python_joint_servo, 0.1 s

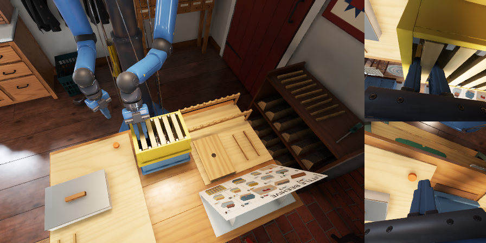R joints 4 -22 124 7 -92 -33, 334 -208 173, 18 10 -98, -50 87 0, 0. L joints -40 17 92 -19 -83 36, 544 -77 250, 52 -2 -85, 3 100 -1, 19. Torso joints 829. Base. Camera 945 -75 921, -51 22 -83, 35 94 4
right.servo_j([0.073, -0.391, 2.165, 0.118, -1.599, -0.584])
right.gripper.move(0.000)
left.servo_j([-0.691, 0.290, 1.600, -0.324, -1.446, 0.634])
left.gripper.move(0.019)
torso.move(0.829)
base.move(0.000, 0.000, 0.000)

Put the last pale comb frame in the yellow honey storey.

right.servo_j([0.072, -0.392, 2.165, 0.117, -1.599, -0.583])
left.servo_j([-0.685, 0.293, 1.587, -0.313, -1.444, 0.631])
left.gripper.move(0.000)
